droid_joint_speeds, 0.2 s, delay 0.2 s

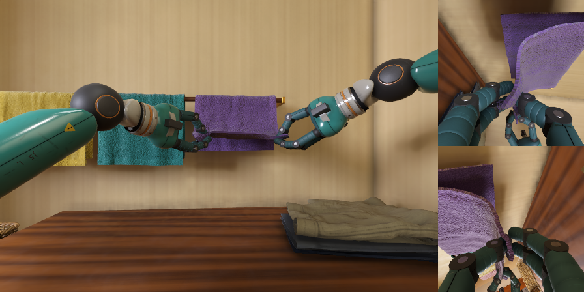R joints 96 83 -69 99 -80 20 4, 683 -201 1013, 70 59 -41, -41 -14 -90, 0, tips 0 -7 146, 12 5 147, -12 5 147. L joints 68 30 -18 100 -137 45 3, 682 -2 1019, 72 -68 -15, 9 -12 99, 0, tips 0 7 146, 12 -5 147, -12 -5 148. Torso joints 396. Base. Head -4 0. Camera 187 -6 995, 100 -7 0, -7 -100 0

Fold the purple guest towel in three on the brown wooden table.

[0.05, 0.02, 0.10, -0.06, 0.19, 0.16, -0.09, 1.00, 0.000, 0.000, 0.000, 0.000, 0.000, 0.000, 0.000, 0.000, 0.000, 0.12, 0.02, 0.05, 0.04, 0.05, 0.17, 0.11, 1.00, 0.000, 0.000, 0.000, 0.000, 0.000, 0.000, 0.000, 0.000, 0.000, 0.000, 0.000, 0.000, 0.00, 0.00, 0.00]
